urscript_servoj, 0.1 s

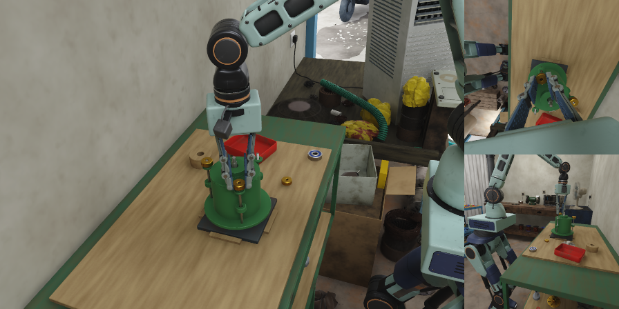R joints -22 17 -3 103 1 60 -96, 464 150 179, 1 -1 -100, 91 42 0, 24. Torso joints 375. Base. Camera 203 735 683, 35 -75 -57, -92 -37 -7
servoj([-0.3877, 0.2960, -0.0604, 1.7989, 0.0119, 1.0436, -1.6812])
rq_move(211)
set_torso([0.375])
set_base([0.000, 0.000, 0.0000])

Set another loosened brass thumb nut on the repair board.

servoj([-0.3100, 0.2968, 0.0324, 1.7891, -0.0189, 1.0577, -2.1786])
rq_move(231)
